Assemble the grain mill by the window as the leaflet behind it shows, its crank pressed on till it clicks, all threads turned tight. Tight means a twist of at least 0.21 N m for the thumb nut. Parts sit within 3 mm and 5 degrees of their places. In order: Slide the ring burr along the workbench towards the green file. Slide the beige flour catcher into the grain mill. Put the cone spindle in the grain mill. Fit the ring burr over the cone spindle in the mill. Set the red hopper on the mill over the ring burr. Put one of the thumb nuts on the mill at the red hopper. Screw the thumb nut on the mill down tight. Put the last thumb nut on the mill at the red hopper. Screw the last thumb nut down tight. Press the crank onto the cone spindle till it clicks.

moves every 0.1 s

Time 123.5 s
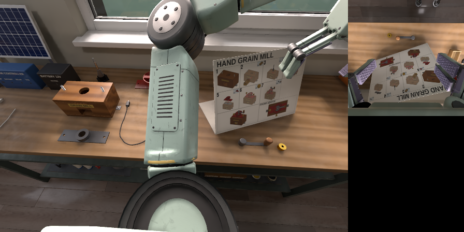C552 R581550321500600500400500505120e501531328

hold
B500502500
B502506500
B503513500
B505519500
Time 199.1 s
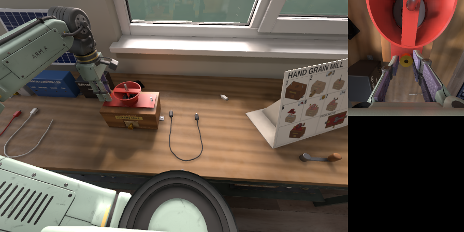C552 R433596354500600500511500401031e418543265

R500499500500445500488
R500500500500461500500
R499500500500482500500
R499500500500494500500
R500500500
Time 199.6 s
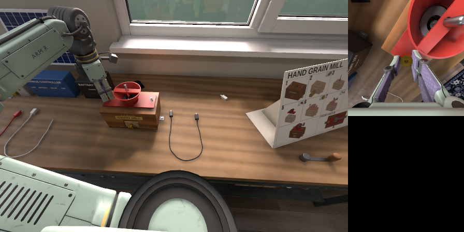C552 R433596354500600500556500417026e418542265

hold
R500500500500501500492
hold
hold
R500500500500524500500
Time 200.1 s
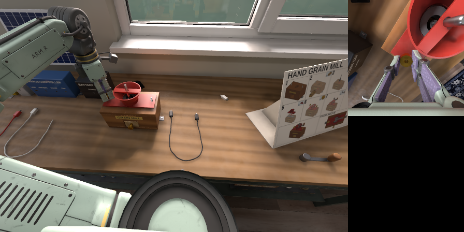C552 R433596354500600500552500415025e418543265

R500500500500549500500e495514502
R500500500500559500500
R500500500500559500500e496514503
R500500500500558500500
R500500500500558500500e497512502
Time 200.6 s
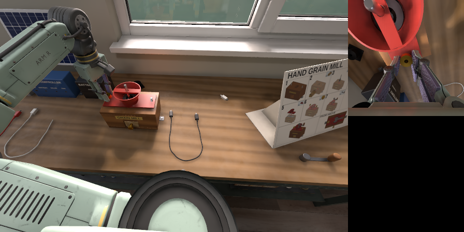C552 R433597354500600500459500409025e415551267

R500500500500560500500
R500500499500560500500e498508501
R500500499500559500500e501496499
R500500499500560500500e500499499
R499500499500559500500e499504501
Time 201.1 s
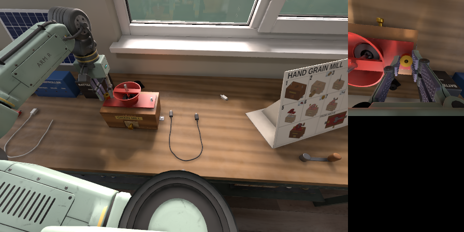C552 R433597354500600500400500507025e415554267

R499500499500559500500e501495499
R499500499500559500500e501496500
R499500499500560500500
R499500499500559500500e501497501
R499500500499559500500e501495498
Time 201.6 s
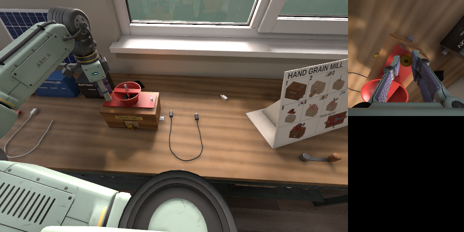C552 R433597354500600500461500592025e415554267

R499500500500559500500e500502503
R499500500500559500500e500499499
R499500500500560500500e501496500
R499500500500556500510
R499500500500538500506e499505502
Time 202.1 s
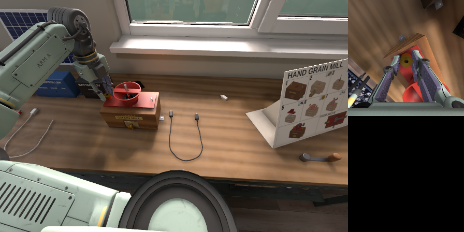C552 R433597353500600500560500580028e415554267

R499500500500515500500
R500500500500481500500
R501500500500455500500e502491498
R501500500500443500500e503486496
R501500500500441500500
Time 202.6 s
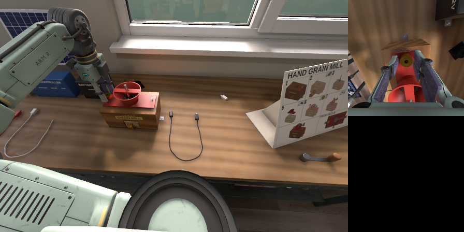C552 R433597354500600500516500599034e415551266

R500500500500441500500e504485497
R500500500500440500500
R500499500500440500500e505483497
R500500500500441500500
R500500500500441500500e501497499
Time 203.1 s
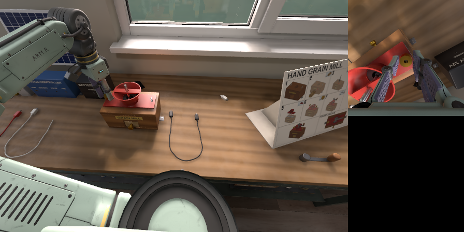C552 R433597354500600500413500550031e418543265

R500500500500441500500
R500500500500441500500e500501501
R500500500500441500500
R501501501500441500500e500501501
R500500500500440500500e499503501
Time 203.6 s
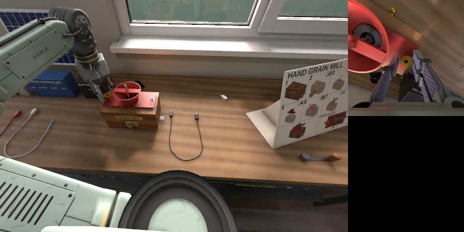C552 R433597354500600500416500446031e418543265

R500500500500440500500
R499500500500440500500e500500501
R500500500500441500500
R500500500500440500500e499502500
R499500500500441500500
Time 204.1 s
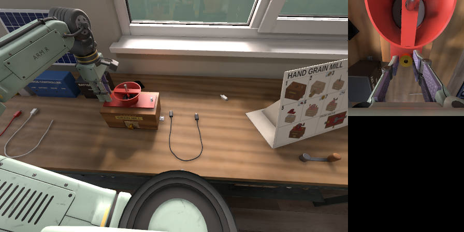C552 R433597354500600500512500401031e418544265

R499500500500444500488
R500500500500462500500
R500499500501483500500
R500500500500494500500
hold
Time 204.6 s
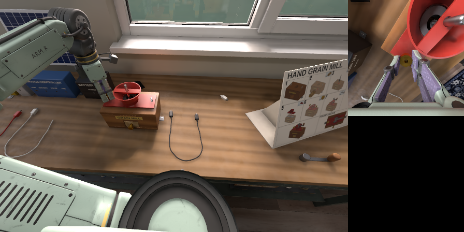C552 R433597354500600500556500417026e418541265

hold
R500500501501501500492
hold
R500500501500500500500
hold
hold
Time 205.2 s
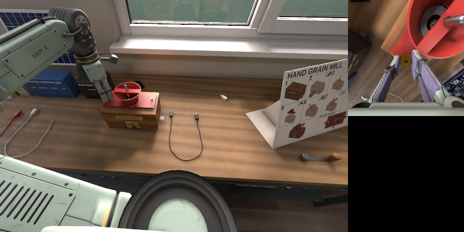C552 R433597354500600500556500417025e418542265

R500500501500525500500
R500500501500549500500
R500500501500559500500e495516502
R500500500500561500500
R501500500500560499500e496514502
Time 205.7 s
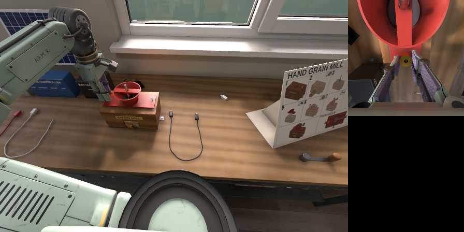C552 R433597354500600500491500400025e416548266

R501500500500559499500
R501500500500559500500e497513503
R501500500500560500500
R501500499500560499500e500500500
R500500499500560499500e501494498
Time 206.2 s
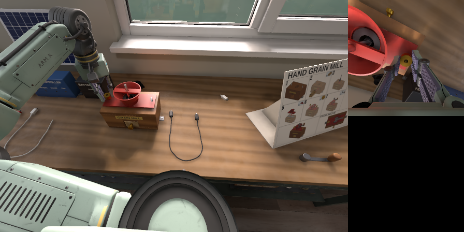C552 R433597354500600500404500473025e415553267

R500500499500560500500
R500500499500558500500e499503499
R500500499500559499500e501495499
R500500499500560500500
R499500499500559500500e500501501
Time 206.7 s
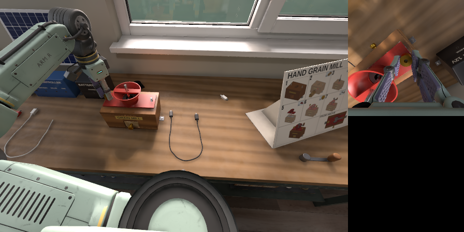C552 R433597354500600501433499574025e415554267

R499500499499560500500e501495499
R499500499500558500500e500500500
R499500499500559500500e499504500
R499500499500560500500e501496500
R499500499500555500510
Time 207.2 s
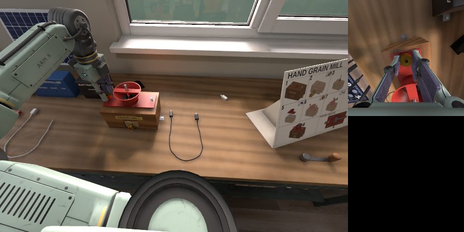C552 R433597354500600500537500593025e415553267

R499500500500537500506e500502502
R499500500
R500500500500482501500
R500500500500455500500e502490498
R500500500500442500500
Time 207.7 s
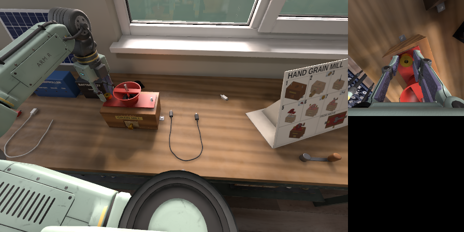C552 R433597354500600500538500592031e415552266

R500500500500440500500e504485497
R500500500500441500500
R500499500500440500500e505484497
R500500500500441500500e505483496
R500500500500441500500e502492499
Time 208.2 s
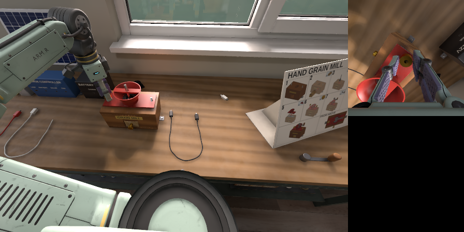C552 R433597354500600500435500576031e418544265

R501500500500440500500
R501500500500442500500e501498500
R500500500500440500500e499504501
R500500501500441500500
R500500500500441500500e499503501
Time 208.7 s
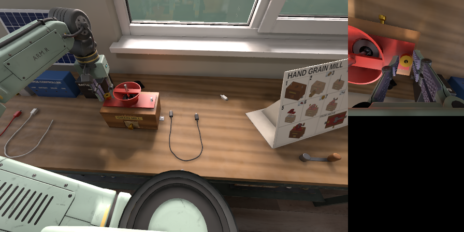C552 R433597354500600500401500486031e418543265

R500500500500440500500
R500500500500441500500e500500500
R499500500500442500500e500500500
R500500500500440500500
R499500500500440500500e499502500
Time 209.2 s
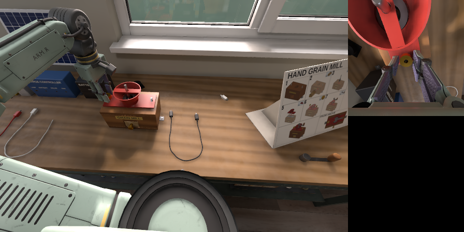C552 R433597354500600500479500402031e418543265

R500500500500441500500
R500500500500444500488
R500500500500462500500e501498499
R500499500500482500500
R499500500500495500500
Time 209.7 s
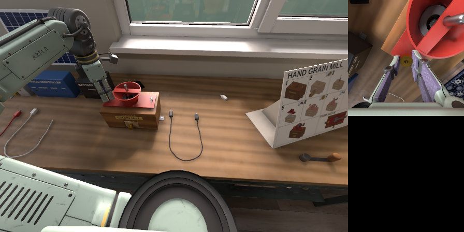C552 R433597354500600500555500416026e418543265

hold
R500500500500500500492
hold
hold
hold
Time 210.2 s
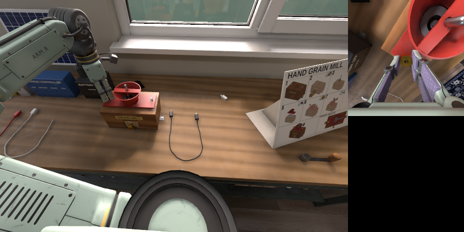C552 R433597354500600500556500417025e418543265

R500500500500524500500
R500500500500549500500e495514502
R500500500500559500500
R500500500500559500500e496514502
R500500500500559500500
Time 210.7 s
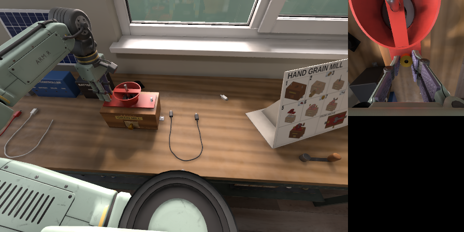C552 R433597354500600500469500405025e416549266

R500500499500559500500e497513502
R500500499500558500500
R500500499500560500500e498508501
R500500499500559500500e500497498
R500500499500559499500e500498499
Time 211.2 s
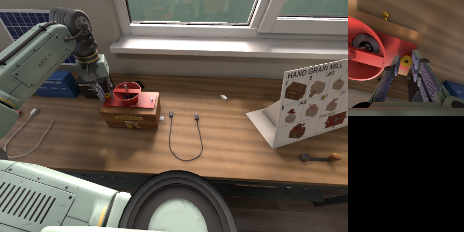C552 R433597354500600500401500484025e415554267

R499500499500559499500
R499500500500560500500e500499498
R499500500500559500500e501494498
R499500500500558500500e500501501
R499500500500560500500e500499498
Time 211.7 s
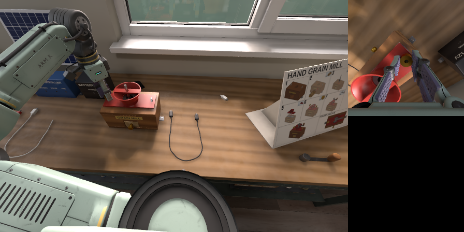C552 R433597354500600500433500574025e415554267

R499500500500560500500e501496499
R499500500500561500500e500501501
R499500500500560500500e500500500
R499500500500559500500e501496501
R499500500500556500510e500501501
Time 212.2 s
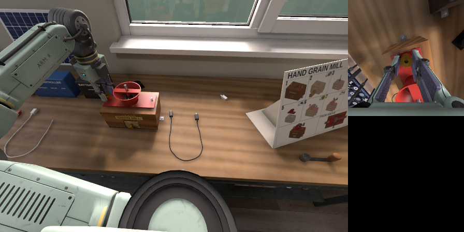C552 R433597354500600500536500593025e415553267

R500500500500539500506
R500500500500514500500
R500500500500481500500e501494499
R500500500500455500500
R500500500500443500500e503487497
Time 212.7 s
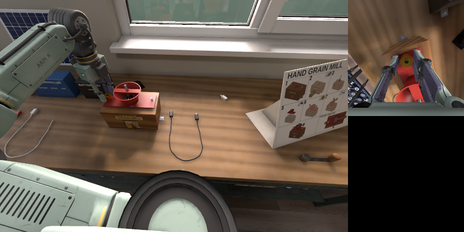C552 R433597354500600500528500596031e415553267

R501501500500441500500
R501499500500440500500e504484497
R500500500500440500500
R500500500500440500500e505483497
R500500500500441500500
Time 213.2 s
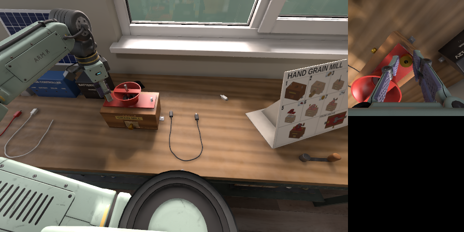C552 R433598354500600500427500568031e417545265

R500499500500440500500e501497499
R500500500500440500500
R500501501500440500500e500501500
R501500500500441500500
R501500500500440500500e500501500
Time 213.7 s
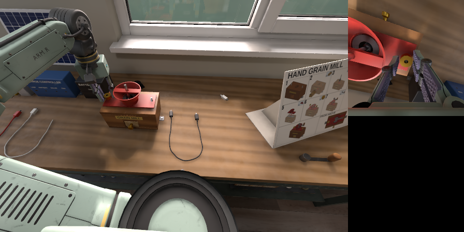C552 R433597354500600500407500464031e418543265

R500499500500441500500e499503500
R499500501500442500500
R499500500500440500500e499502501
R500500500500439500500
R500500500500441500500e500500501
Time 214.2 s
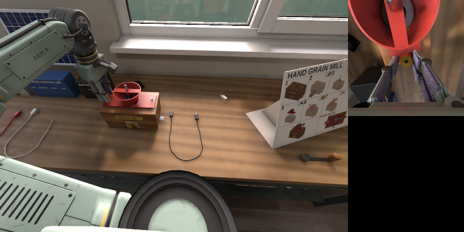C552 R433597354500600500489500401031e418544265

R499500500500441500500e500500500
R500500500500444500488
R500500500500461500500
R500500500500482500500
R500500500500494500500
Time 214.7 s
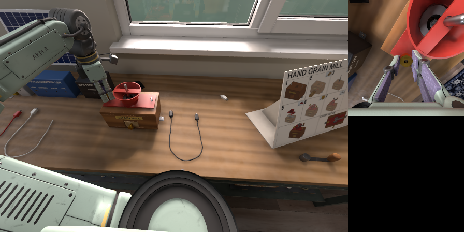C552 R433597354500600500555500417026e418542265

hold
hold
R500500500500500500492
hold
hold
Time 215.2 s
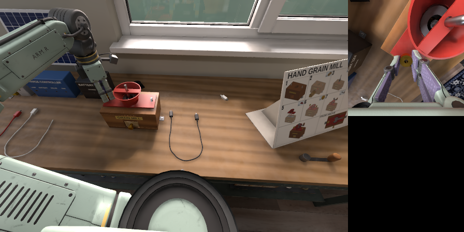C552 R433597354500600500556500417025e418542265

R500500500500525500500
R500500500500549500500e496512502
R500500500500559500500
R500500500500559500500e496513502
R501500500500559500500
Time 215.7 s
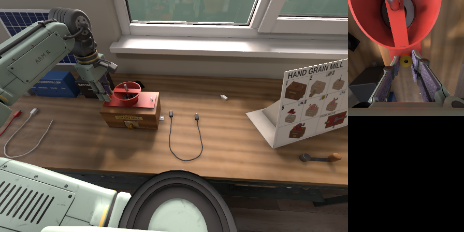C552 R433597354500600500470500405025e416548266

R501500500500559500500e496514502
R500500500500560499500
R500500499500559499500e497513502
R500500499500559499500e499504500
R500500499500559500500e501495498
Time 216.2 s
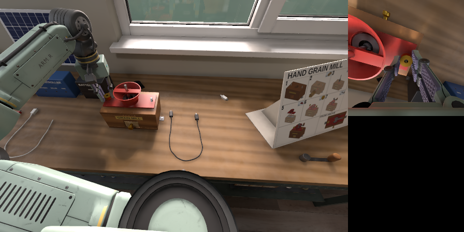C552 R433597354500600500401500484025e415554267

R500500499500560500500
R500500499500559500500e499504500
R500500499500560500500e501495498
R500500499500560500500e500498498
R499500499500559500500e499504501
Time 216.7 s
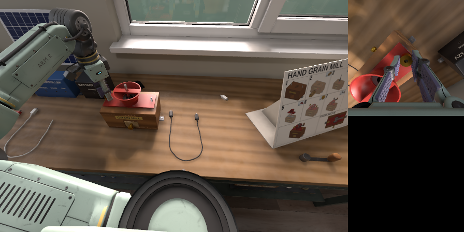C552 R433597354500600500441500581025e415554267

R499500499500560500500e501496500
R499500499500560500500e501496499
R499500499500560500500
R499500500499560500500e500499499
R499500500499557500510e501495499
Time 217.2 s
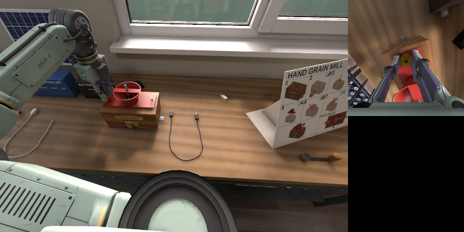C552 R433597354500600500546500589025e415554267

R499500500500538500506
R499500500500514500500
R500500500500482500500e501495499
R501500500500455500500e503487498
R501500500500442500500
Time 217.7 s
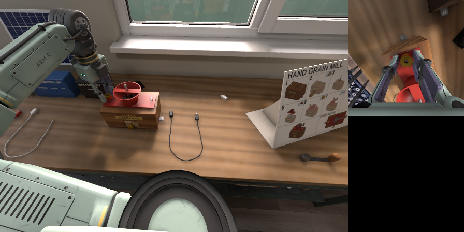C552 R433597354500600500528500596031e415552266

R500500500500439500500e504485497
R500500500500440500500
R500499500500440500500e505483497
R500500500500441500500
R500500500500441500500e501496499
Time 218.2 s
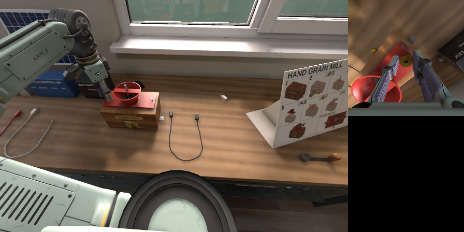C552 R433597354500600500427500568031e417544265

R500500500500440500500
R501500500500440500500e500501501
R500500500500440500500
R500500501500440500500
R500500500500440500500e499502501
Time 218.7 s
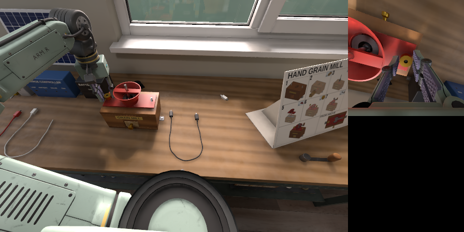C552 R433597354500600500406500465031e418543265

R500500500500441500500
R500500500500440500500e499503500
R500500500500440500500
R500500501500440500500
R499500500500441500500e499503500
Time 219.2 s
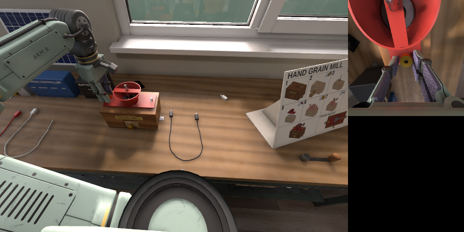C552 R433598354500600500479500402031e418542265

R499500500500441500500
R499500500500444500488e498505500
R500499500500462500500
R501500500500483500500
R500501500500494501500
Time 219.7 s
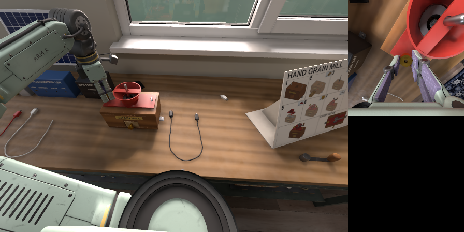C552 R433597354500600500555500417026e417544265

hold
R500501500500500500492
hold
hold
hold
R500501501500524500500
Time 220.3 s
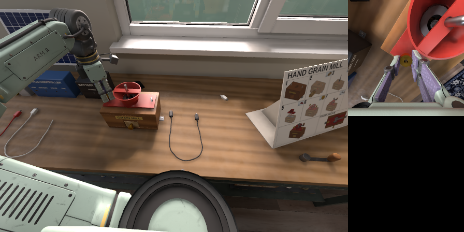C552 R433597354500600500556500417025e418544265

R500501501500548500500
R500501501500557499500
R500501500500558499500e496515502
R501501500500559499500
R501501500500560500500e497513503
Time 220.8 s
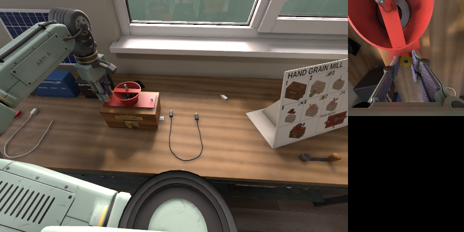C552 R433597354500600500461500408025e415552267

R501501500500558500500
R501501500500560499500e500499499
R501501500500559499500e501494498
R501501499500558500500
R501501499500559500500e500500499
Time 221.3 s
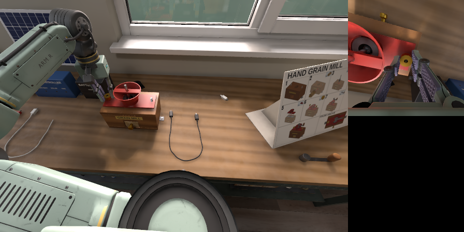C552 R433598354500600500400500492025e415555267

R500501499500558499500e501495498
R500501499500558499500
R500501499500559500500e499505502
R500501499500558500500e501495499
R500501499499559500500e500499499
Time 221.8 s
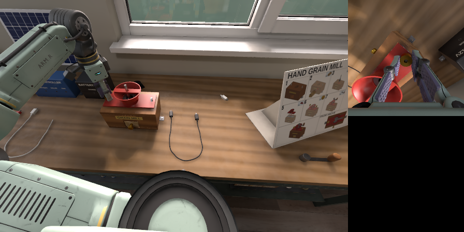C552 R433597354500600500437500577025e415554267

R500501499499560500500e499505501
R499501499500556500500e501496500
R499501499500549500500e501495499
R499501499500538500500
R499501499499534500500
